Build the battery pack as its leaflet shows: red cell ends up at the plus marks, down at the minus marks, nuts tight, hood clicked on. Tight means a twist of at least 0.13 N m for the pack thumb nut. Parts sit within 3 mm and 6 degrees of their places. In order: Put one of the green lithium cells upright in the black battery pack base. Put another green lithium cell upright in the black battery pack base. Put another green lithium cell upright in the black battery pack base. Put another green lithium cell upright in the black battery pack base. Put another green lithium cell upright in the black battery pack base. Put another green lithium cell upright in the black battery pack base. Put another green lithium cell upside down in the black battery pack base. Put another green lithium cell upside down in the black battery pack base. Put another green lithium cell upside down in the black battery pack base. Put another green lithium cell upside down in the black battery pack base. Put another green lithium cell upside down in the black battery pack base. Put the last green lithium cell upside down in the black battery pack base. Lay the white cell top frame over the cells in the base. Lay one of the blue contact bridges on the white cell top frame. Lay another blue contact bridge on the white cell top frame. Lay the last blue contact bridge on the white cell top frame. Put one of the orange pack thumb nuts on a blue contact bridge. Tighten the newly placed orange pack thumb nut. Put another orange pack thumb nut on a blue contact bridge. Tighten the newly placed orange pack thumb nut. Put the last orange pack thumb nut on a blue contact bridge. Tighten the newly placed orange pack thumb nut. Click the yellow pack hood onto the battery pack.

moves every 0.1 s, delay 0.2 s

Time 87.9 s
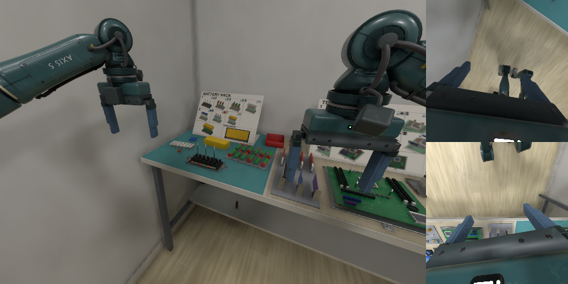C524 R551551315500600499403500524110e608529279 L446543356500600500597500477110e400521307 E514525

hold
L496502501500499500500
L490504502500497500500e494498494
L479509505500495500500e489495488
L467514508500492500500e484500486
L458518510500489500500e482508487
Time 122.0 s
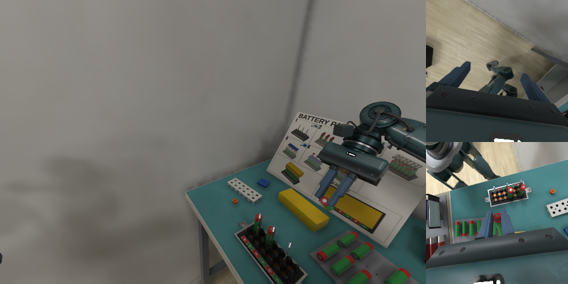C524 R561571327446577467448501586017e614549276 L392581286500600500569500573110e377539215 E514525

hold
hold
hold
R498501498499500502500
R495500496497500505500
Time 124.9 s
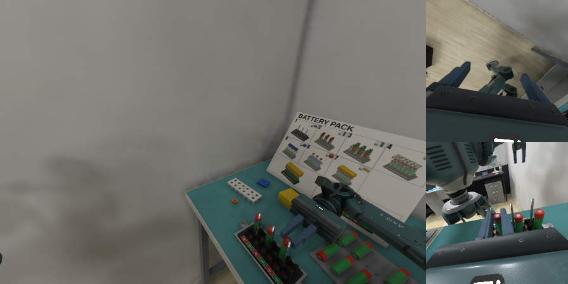C524 R542593316415512449448499586017e609580272 L392581286500600500569500573110e377539215 E514525

hold
hold
hold
R500500500500500500514
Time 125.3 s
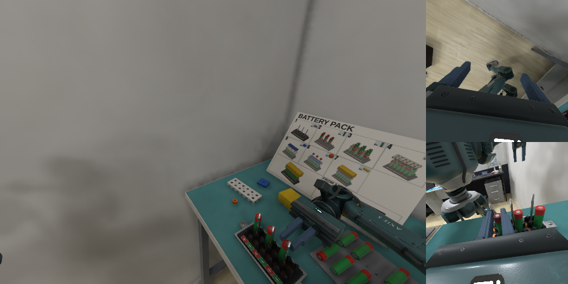C524 R542594316415512449449499586017e609580272 L392581286500600500569500573110e377539215 E514525

R500500500500500500508
hold
hold
R500496500
R500488500e504492501
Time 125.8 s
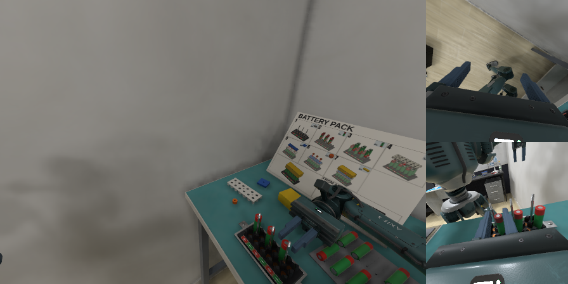C524 R542594316415512449449499586025e609580272 L392581286500600500569500573110e377539215 E514525

R501476500500500499500
R502466500501500498503
R504467499503500494500
R508477499506501488496
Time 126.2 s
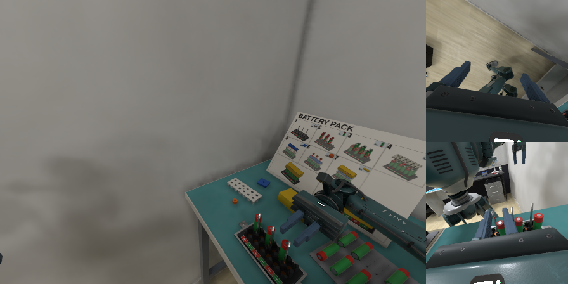C524 R542587316415513449449500586025e610577272 L392581286500600500569500573110e377539215 E514525

R513487499509501482500
R518492499512502477500
R519498499514502474500
R518506500514502473500
